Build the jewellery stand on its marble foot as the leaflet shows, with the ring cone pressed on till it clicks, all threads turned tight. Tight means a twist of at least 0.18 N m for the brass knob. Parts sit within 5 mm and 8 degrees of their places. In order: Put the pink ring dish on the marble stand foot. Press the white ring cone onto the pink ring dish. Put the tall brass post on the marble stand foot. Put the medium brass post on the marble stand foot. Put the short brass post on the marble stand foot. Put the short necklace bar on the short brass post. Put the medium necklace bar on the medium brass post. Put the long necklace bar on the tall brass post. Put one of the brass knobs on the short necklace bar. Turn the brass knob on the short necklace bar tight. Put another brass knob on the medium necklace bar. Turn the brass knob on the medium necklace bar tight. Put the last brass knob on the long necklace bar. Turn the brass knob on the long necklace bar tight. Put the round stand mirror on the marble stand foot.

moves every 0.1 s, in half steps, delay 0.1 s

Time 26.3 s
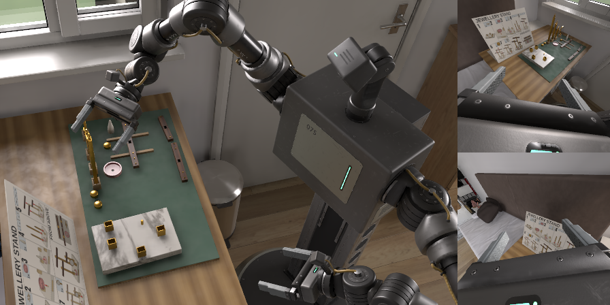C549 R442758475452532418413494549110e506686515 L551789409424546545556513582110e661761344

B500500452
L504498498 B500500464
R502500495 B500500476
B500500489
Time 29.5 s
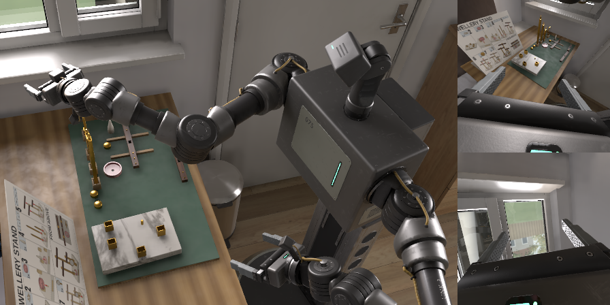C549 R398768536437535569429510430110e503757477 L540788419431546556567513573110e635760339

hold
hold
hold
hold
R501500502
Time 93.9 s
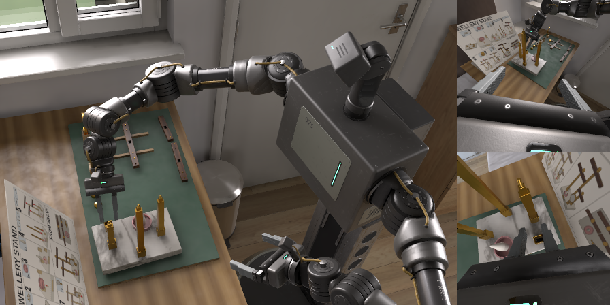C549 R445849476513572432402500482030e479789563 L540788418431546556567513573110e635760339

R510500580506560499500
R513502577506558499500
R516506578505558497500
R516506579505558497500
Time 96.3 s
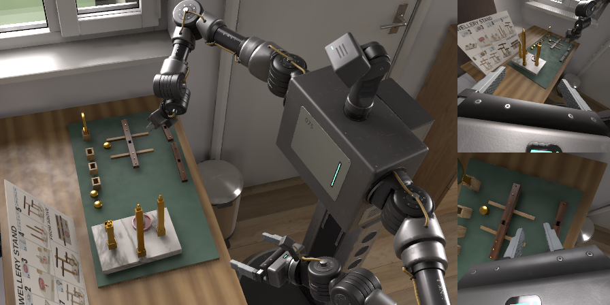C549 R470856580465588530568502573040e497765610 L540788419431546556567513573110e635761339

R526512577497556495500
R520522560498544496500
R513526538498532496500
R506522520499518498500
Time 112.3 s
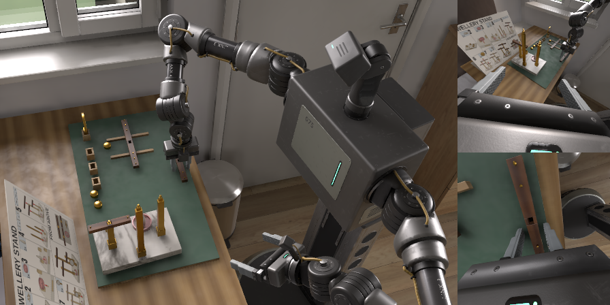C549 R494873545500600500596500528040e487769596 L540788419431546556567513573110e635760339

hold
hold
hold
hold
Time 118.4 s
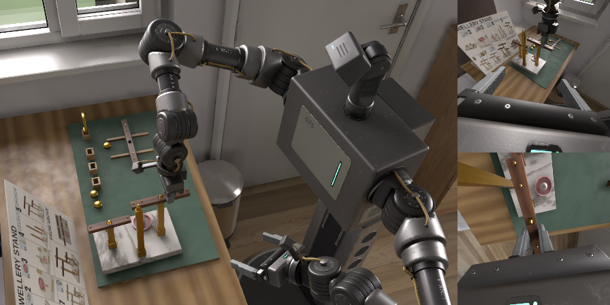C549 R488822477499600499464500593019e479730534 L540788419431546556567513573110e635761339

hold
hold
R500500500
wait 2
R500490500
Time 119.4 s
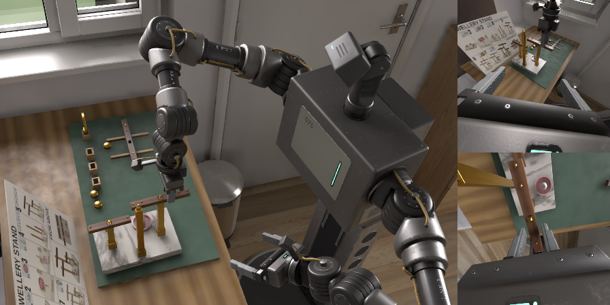C549 R488818477500600499464501593032e479727535 L540788419431546556567513573110e635761339

R501474531506522503500e515462515
R500496552508530503500e510470524
R500514565508536503500e502490530
R500528574507536505500
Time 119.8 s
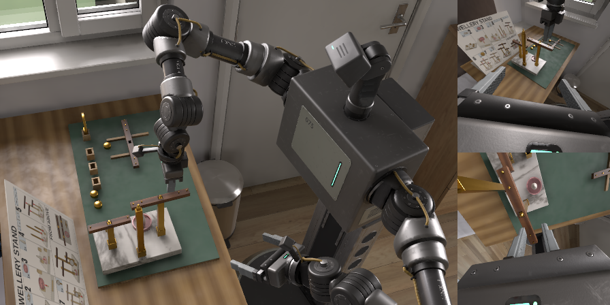C549 R488812483498600503477496597032e482720538 L540788419431546556567513573110e635761339

R497536576508536507500
R491538574508536507500
R485538571508536507500
R478536570506534508500
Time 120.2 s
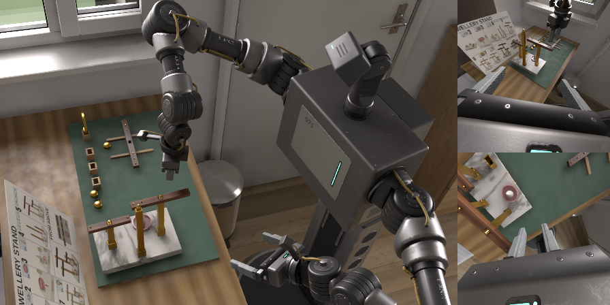C549 R488819499495599509504491599032e480724546 L540788419431546556567513573110e635761339

R473536570507534510508
R468538569506536511500e494522537
R464538566506536511500
R462536565506534512500
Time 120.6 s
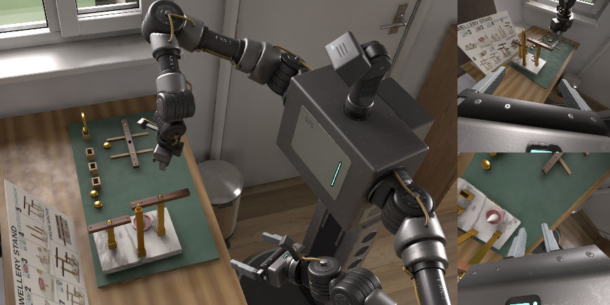C549 R482827514492598515530488594034e478729555 L540788419431546556567513573110e635760339

R461536563506534512500
R459536564506536512500
R457536565506534512500
R456536563505534513500
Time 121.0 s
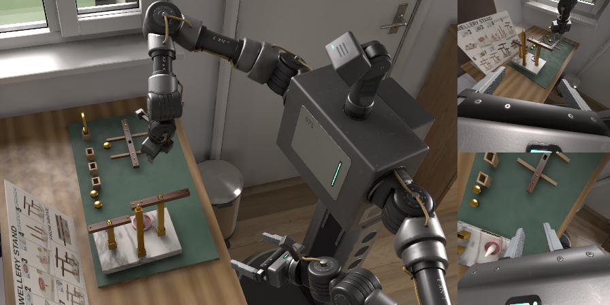C549 R474835527489597522555487583040e477736562 L540788419431546556567513573110e635760339

R458536562505534513500e500524527
R458536562505534513500
R458536562506534512500
R456538563506534512500
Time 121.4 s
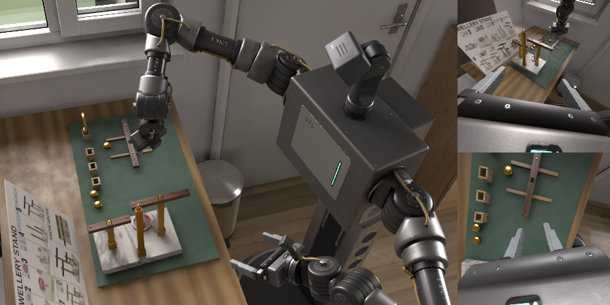C549 R464843540487595529575491566040e477742569 L540788419431546556567513573110e635760339

R455538562505534513500
R459540560505534513500
R462540558505532513500
R472538546505526509500
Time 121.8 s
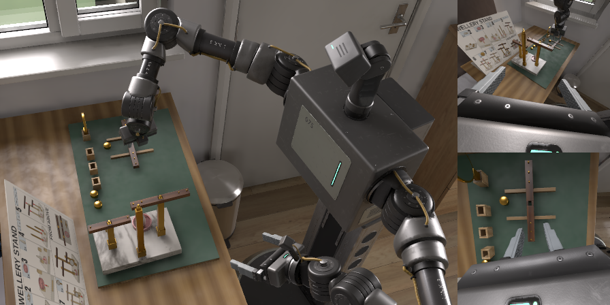C549 R455851554487592536590496544040e477749573 L540788419431546556567513573110e635760339

R480536531504518507500
R490526514501508506500
R497514506e501516506
R501506502500500500500e501516506
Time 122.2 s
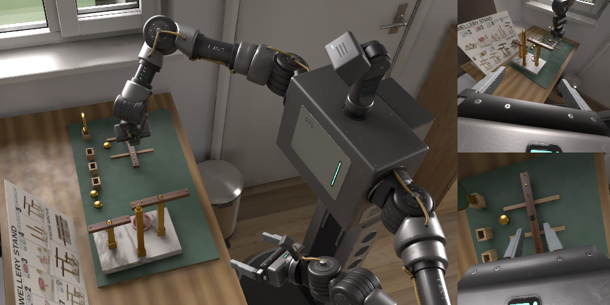C549 R450859561487591540595500531040e477754573 L540788419431546556567513573110e635760339

Re501510506
hold
hold
hold
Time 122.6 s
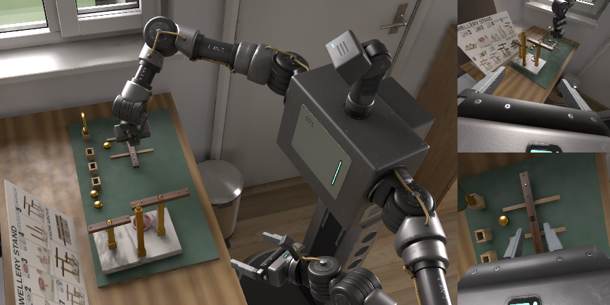C549 R450859561487591540595500531040e477756574 L540788419431546556567513573110e635760339

hold
R499518503
R497538506
R496544509
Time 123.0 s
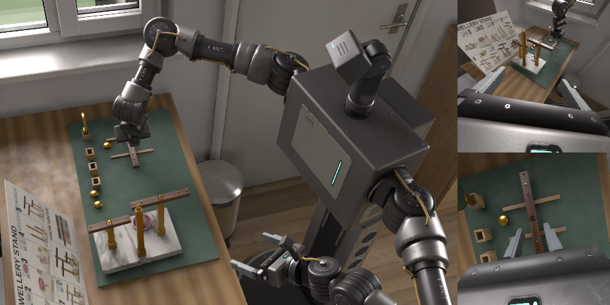C549 R450861561487591540595500531040e477757574 L540788419431546556567513573110e635760339

R497538508e502536504
R498524505
R499512503
R500502500
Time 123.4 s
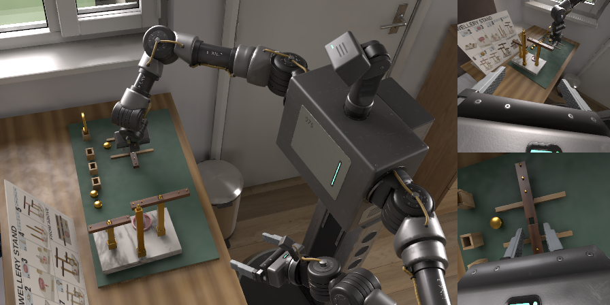C549 R450869563487591540595499531040e477764574 L540788419431546556567513573110e635761339

hold
R500500500500500500460
hold
hold
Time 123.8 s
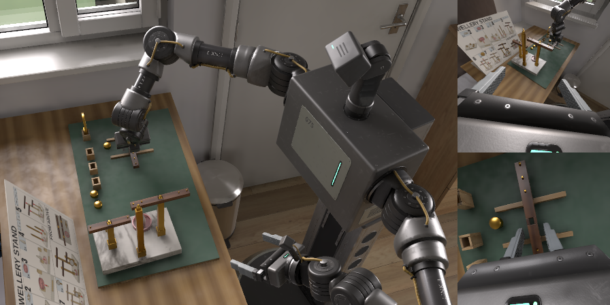C549 R450869563487591540595500531040e477764574 L540788419431546556567513573110e635760339

hold
hold
hold
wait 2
R500486500
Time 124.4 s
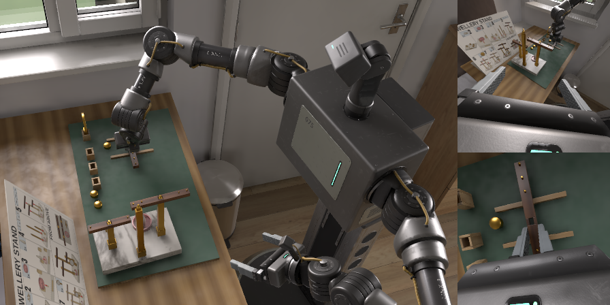C549 R450869563487591540595500531019e477764574 L540788419431546556567513573110e635760339

R502472499
R502458487500494500500
R506450472500484500500
R510440450500474500500
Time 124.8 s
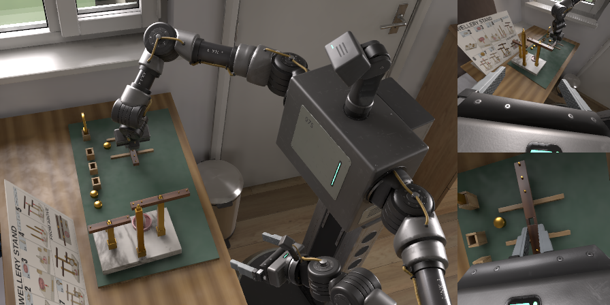C549 R450864562486591540594500533019e477761575 L540788419431546556567513573110e635760339

R516436431500468500500
R517436419500464500500e491454457
R517440417500464500500e491442444
R517442417500464500500e494442440
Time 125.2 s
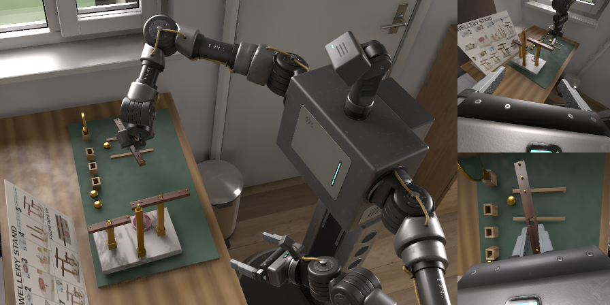C549 R453851549477591535585500553019e476753571 L540788419431546556567513573110e635761339

R518442414500464500500e497442438
R518444414500464500500e502438434
R518444414500462500500e505442436
R519444416502462499500
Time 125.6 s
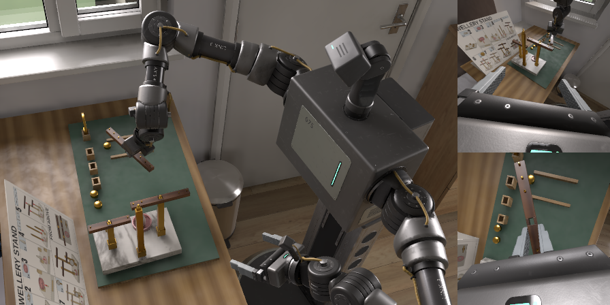C549 R456839531469591528568501574019e476740558 L540788419431546556567513573110e635760339

R521446415500464500500
R520446413500464500500e519440441
R520444413500462500500e525432440
R518442414500464500500
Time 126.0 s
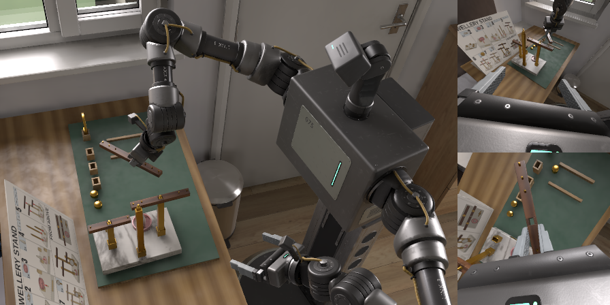C549 R461828512462591519545500589019e478729546 L540788419431546556567513573110e635760339

R520442413499464498500
R520444413500464500500
R519446416500462500500
R521446415500462500500e525462466
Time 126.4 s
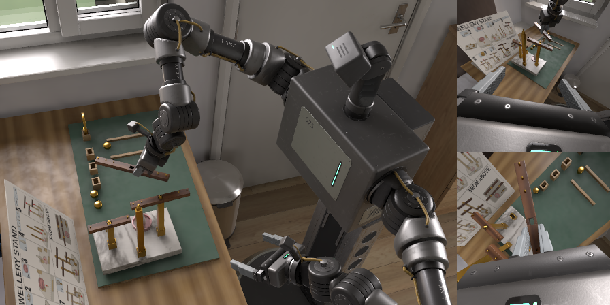C549 R465815494458591509520500598019e483719536 L540788419431546556567513573110e635760339

R522444412498462501500e526462468
R522444412498464501500e525468469
R520446413500464500500e523472470
R520454417500464500500e523476470
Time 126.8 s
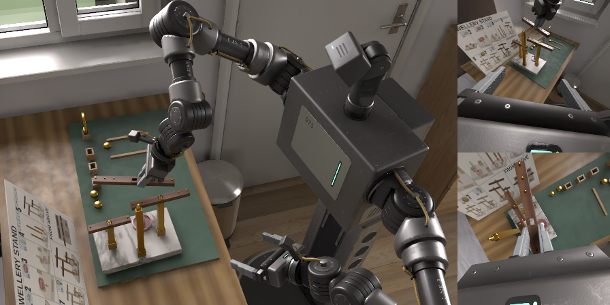C549 R470804476457590497493500600019e488711529 L540788419431546556567513573110e635760339

R518462423500466500500
R515478443500472500500
R510496463497480499500
R504508482497488499500
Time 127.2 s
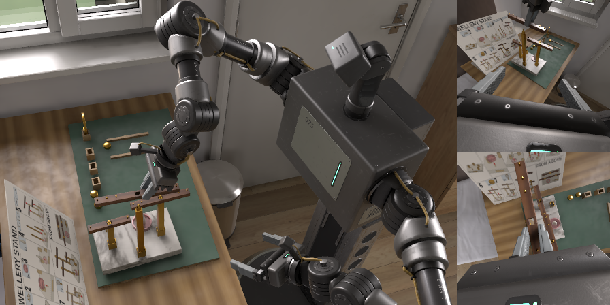C549 R474796460459591488469499595019e492708523 L540788419431546556567513573110e635760339

R500510496
R500508500
hold
hold
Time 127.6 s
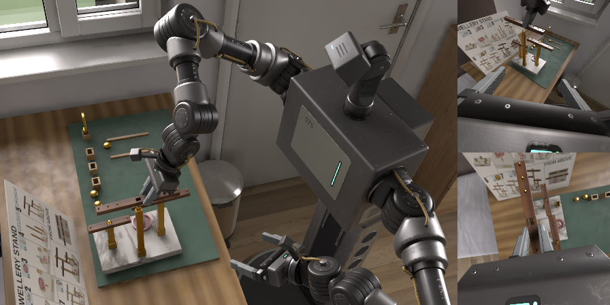C549 R474798458461591484464501593019e491709523 L540788419431546556567513573110e635760339

hold
hold
hold
hold
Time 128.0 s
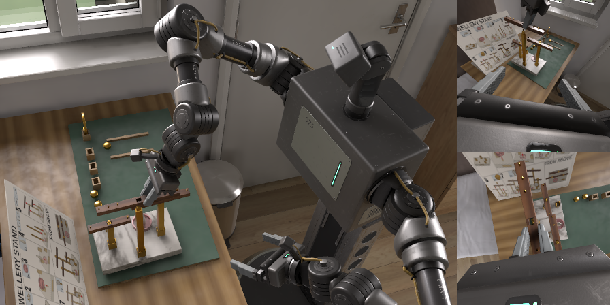C549 R474798458461591484464500593019e491709523 L540788419431546556567513573110e635760339

R498504501
R498510501503500501500
R498520501
R498524501
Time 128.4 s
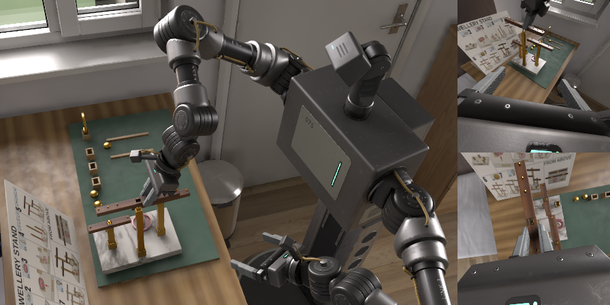C549 R474799458460591485464499593019e491710522 L540788419431546556567513573110e635760339

R500522500
R501516502
R501508502
hold
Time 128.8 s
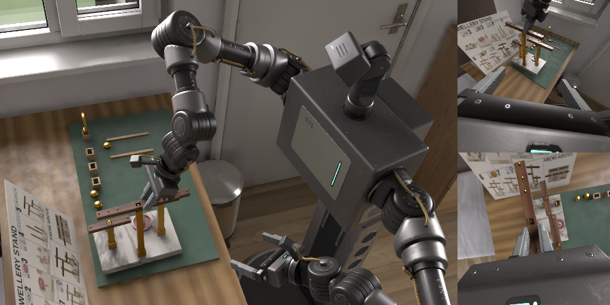C549 R474804458460591486464499593019e490712521 L540788419431546556567513573110e635760339

R500500500
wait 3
R500508500
R500516500
R500514500
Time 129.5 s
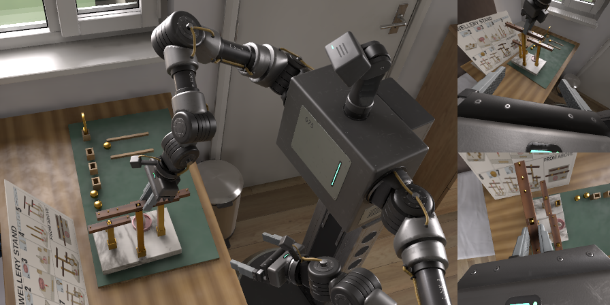C549 R474804458460591485464499593019e490713520 L540788419431546556567513573110e635760339

hold
R501502502
hold
hold
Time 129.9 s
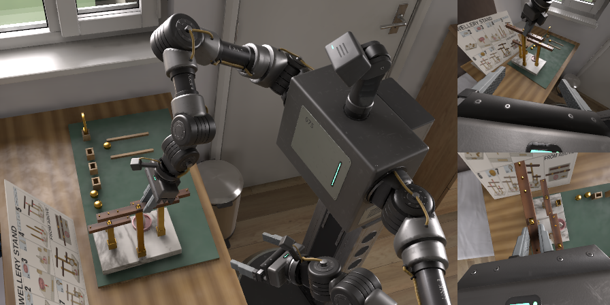C549 R474806458460591485464499593019e489714520 L540788419431546556567513573110e635760339

hold
R498502501500500500513
hold
hold
hold
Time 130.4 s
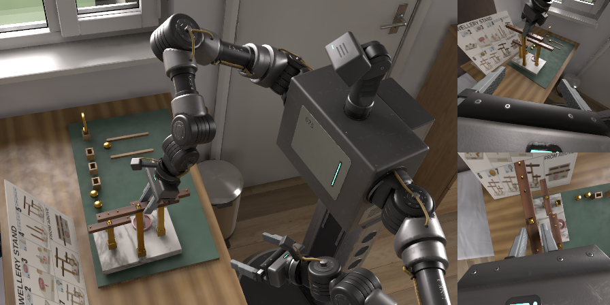C549 R474806458460590485464499593032e489714520 L540788419431546556567513573110e635761339

R500498500
hold
hold
hold
R503490501
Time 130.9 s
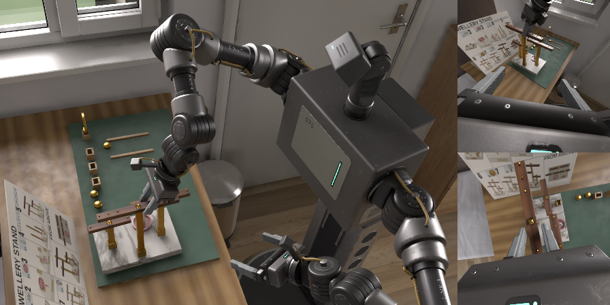C549 R474806458460590485464499593032e489714520 L540788419431546556567513573110e635760339

R505478502
R508464503
R506456508499498498500e515468519
R491464523500488500500
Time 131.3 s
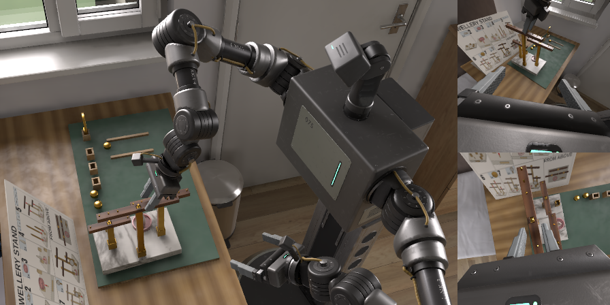C549 R475801458460590485464500593032e490712521 L540788419431546556567513573110e635760339

R471482540500476500500
R448512556500470500500
R433536566499468498500
R430554568501468497500
